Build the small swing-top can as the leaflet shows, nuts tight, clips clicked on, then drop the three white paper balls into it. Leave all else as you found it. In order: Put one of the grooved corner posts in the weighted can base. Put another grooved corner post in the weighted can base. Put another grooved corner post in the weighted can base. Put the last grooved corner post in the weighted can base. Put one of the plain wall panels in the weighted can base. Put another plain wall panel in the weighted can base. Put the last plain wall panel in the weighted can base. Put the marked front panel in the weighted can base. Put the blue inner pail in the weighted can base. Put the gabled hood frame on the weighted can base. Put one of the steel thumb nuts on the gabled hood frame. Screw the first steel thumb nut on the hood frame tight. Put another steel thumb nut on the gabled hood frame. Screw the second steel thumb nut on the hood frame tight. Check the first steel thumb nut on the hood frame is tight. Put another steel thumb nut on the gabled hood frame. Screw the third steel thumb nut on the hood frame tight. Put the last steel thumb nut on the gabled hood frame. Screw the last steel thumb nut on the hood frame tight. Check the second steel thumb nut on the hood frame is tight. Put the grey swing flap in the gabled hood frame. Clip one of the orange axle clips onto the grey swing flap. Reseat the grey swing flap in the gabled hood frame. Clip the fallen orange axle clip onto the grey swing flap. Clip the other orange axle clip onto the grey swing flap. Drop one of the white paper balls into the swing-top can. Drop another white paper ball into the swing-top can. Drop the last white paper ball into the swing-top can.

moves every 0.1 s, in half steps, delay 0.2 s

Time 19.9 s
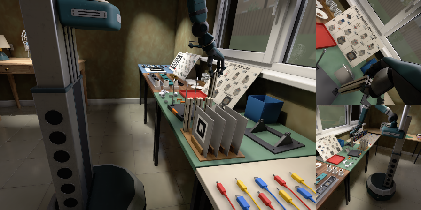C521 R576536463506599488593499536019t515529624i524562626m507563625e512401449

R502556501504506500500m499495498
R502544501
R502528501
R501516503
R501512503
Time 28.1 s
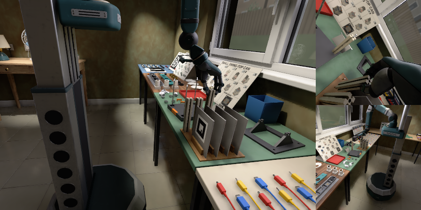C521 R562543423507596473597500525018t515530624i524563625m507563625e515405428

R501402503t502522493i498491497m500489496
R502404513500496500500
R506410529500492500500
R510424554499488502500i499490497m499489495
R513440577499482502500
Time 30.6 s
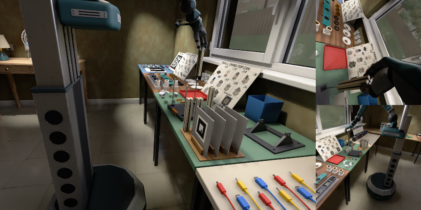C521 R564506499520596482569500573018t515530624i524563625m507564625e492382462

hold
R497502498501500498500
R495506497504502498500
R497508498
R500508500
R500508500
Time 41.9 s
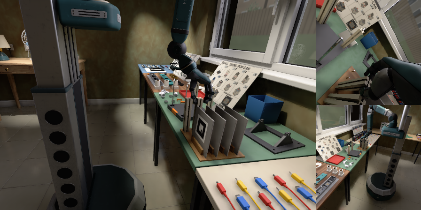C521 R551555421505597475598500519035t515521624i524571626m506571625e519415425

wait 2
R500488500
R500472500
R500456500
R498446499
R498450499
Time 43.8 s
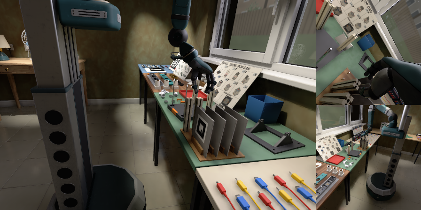C521 R551544421505597475598500519033t515523624i524571625m506571625e514404425

R500554504496494500500
R499538502
R500518500
R500506500
hold
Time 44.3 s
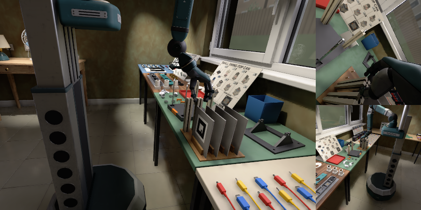C521 R550554421506596473597501523033t515523624i524571625m506571625e519414425

Rt500505500i500495500m500495500
hold
Rt500505500i500495500m500495500
Rt500504500i500494500m500495500
Rt500504500i500496500m500495500
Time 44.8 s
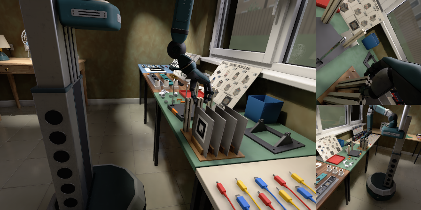C521 R550555421506596473597500523027t515526624i524567626m506568625e519415425

Rt500503499i500498499m500498499
Rt501513496i499495498m500496497
Rt502521493i499492497m499492496
Rt502522493i499490497m499491496
Rm499490496
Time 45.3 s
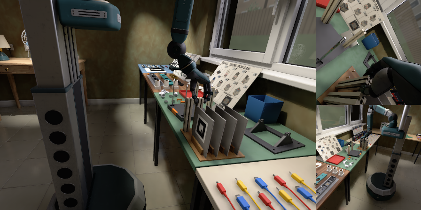C521 R550555421506596473597500523020t515529624i524564625m506564625e519415425

Rt502521493i498488496m500489496
hold
hold
R500486500
R500468500
R498446499
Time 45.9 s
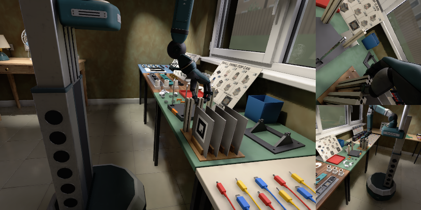C521 R550555421506596473597500523018t515530624i523563625m507564625e519415425

R498428499
R499416502
R500410504500498500500
R495408513500496500500
R492410526500494500500
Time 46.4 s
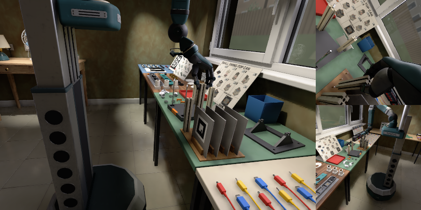C521 R550537421507596473597500523018t515530624i523563625m507564625e512400426

R487416543500490500500
R482422559501486503500
R480426567501484503500
R480428570500482500500
R479430571500482500500
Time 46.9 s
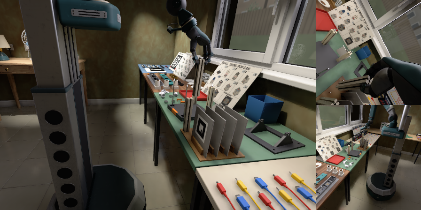C521 R547514432509596473595500533018t515530624i523563625m507564625e495379433

R479436571502482501500
R481466561502484501500
R486500548502488501500
R496530528
R500542512
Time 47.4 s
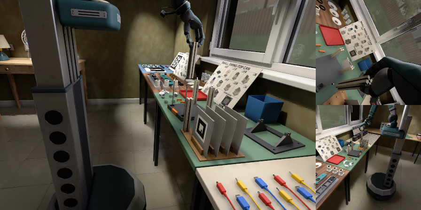C521 R541499449513596475588500547018t515530624i523563625m507564625e477367440

R500530504
hold
hold
hold
hold
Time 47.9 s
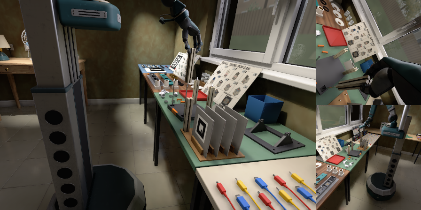C521 R541506451513596476588500548018t515530624i523563625m507564625e484370442

hold
hold
R495502497
R494504494501502498500
R496508495
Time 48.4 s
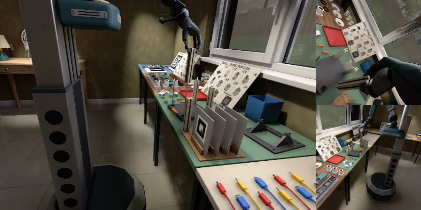C521 R541506451513596476588500548018t515530624i523563625m507564625e484370442

R498510499
R500508500i499490497
R500506500
R500506500
R500506500
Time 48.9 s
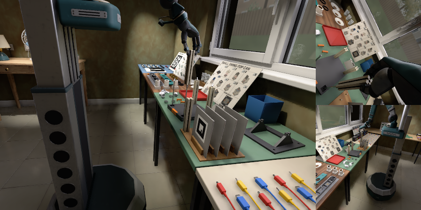C521 R540508451514596476588499548018t515530624i524563625m507564625e486372443

hold
hold
hold
R502526501
R503552502502502501500
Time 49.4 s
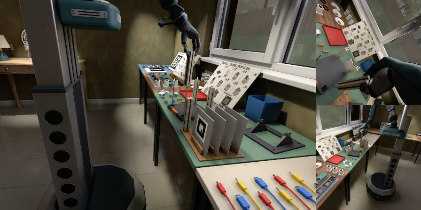C521 R540509451514596476588499548018t515530624i524563625m507564625e487373443

R506564501503504502500m499491497
R504566500505508503500
R500566500508510502500
R498568499508512502500
R503570499510512503500
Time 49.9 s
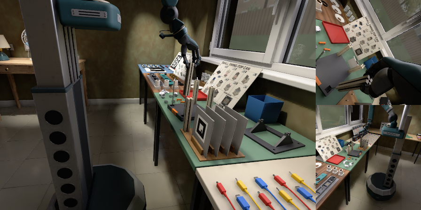C521 R541524451510597479590500544018t515530624i524563625m506564625e499383444

R503570499510514503500
R503570499510514503500t502520493i499491497
R504568500508512502500
R503556502506508501500
R502544501
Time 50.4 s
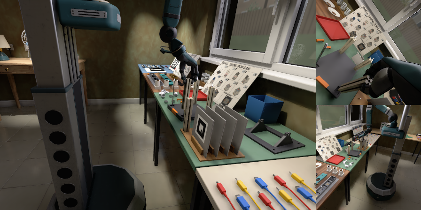C521 R541543451505599486595500532018t515529624i524562625m506563625e512401445

R502528501
R502516501
R502510501
R503510502
R503506502
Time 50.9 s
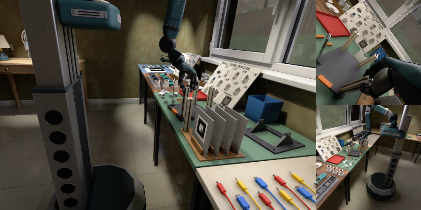C521 R541552451505599488595499530018t515529624i524562625m506563625e517411446

Ri498492498m500493498
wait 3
Rt503520494i499493498m499494498
Rt503519494m499495498
Ri499494498
Rt502518494m500495498
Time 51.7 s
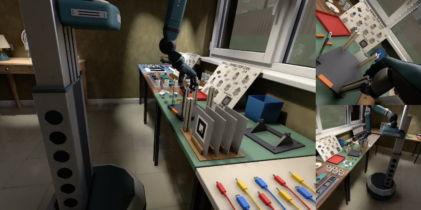C521 R541553451505599488595499530018t515529624i523562625m506563625e518413446

hold
R502500501t502514496i499495498m500496499
Rt501505499i500498500m500499500
Rt500499500i500501500m500501500
Rt500497500i500503500m500503500
Rt500496500i500505500m500505500
Rt500495500i500508500m500507500
Rt500495500
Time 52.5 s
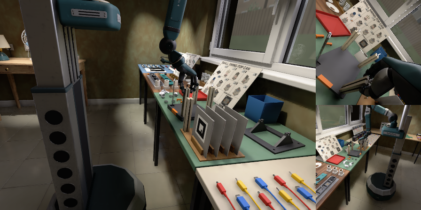C521 R541553451505599488595499530023t515526624i523564625m506564625e518413446

Rt500498500
R500500500t500501500
hold
hold
R500486500
R500468500
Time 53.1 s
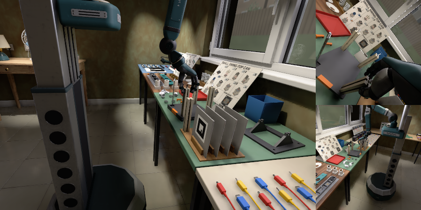C521 R541553451505599488595499530033t515522624i523571625m506571625e518413446

R500450500
R500434500
R499420495
R497414485498502499500
R498434452494504499500
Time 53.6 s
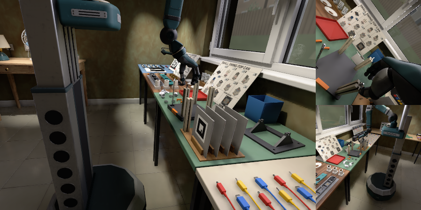C521 R541543451505599488595499530033t515523624i523571625m506571625e513402445

R495462421488506497500
R494486402486508496500
R493500397485508498500
R493522408487508499500
R494540427489506498500
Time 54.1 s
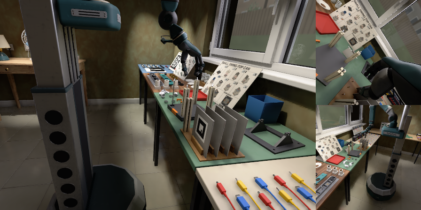C521 R540528433506598479597499525033t515523624i523571625m506571625e505388435

R498554452493504500500
R500558477496502500500
R500548493
R499534497
R498518499
